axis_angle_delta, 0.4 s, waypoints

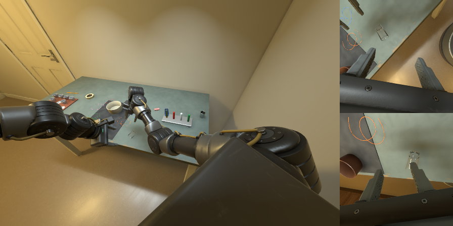R 686 -159 124, 15 32 -94, -71 -63 -32, 52. L 548 -26 195, 19 -41 -89, -87 35 -34, 77. Camera 115 -50 685, 57 -44 -70, -61 -79 0

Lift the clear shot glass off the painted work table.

right position: 2.5 -1.9 3.6; rotation: 0.59 -0.54 0.60 20.4
left position: 3.4 -2.5 -5.1; rotation: -0.55 0.27 0.79 23.0; gripper: 7.1
